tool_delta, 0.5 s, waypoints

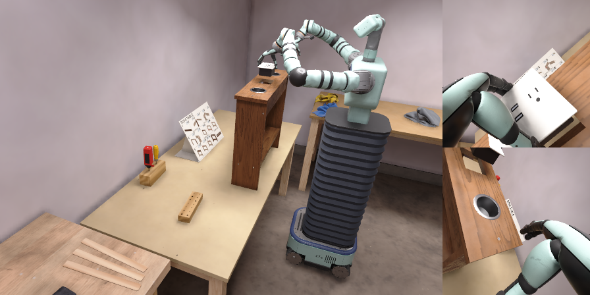R 469 411 2065, 0 100 3, -98 1 -20, 81, tips 13 -21 98, 18 99 98, 3 100 99. L 277 422 1772, 4 100 6, 93 -1 -36, 81, tips 13 13 102, 18 -87 105, 4 -76 106. Base. Camera 1787, 2 47 88, 100 -4 0

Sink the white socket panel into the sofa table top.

R501500500500500500500t500499500i500500500m500500500 L504502533500499501486t498489502i499514503m500511499
